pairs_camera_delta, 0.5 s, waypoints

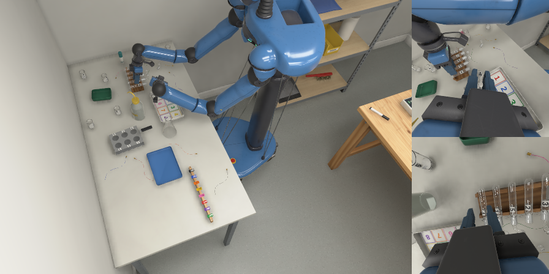R -440 -361 1997, -22 65 73, -33 -75 57, 30. L -280 -335 1867, -15 -38 91, 89 35 29, 16. Base. Camera 1616, 3 -53 -85

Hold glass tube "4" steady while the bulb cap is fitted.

R: position x=-1 y=+6 z=+8 rotation rx=+0.2 ry=-0.2 rz=+0.1 | L: position x=+39 y=-41 z=+102 rotation rx=-1.1 ry=+11.6 rz=+0.5 grip=-16 | base forward=+0 left=+0 turn_left=+0.0
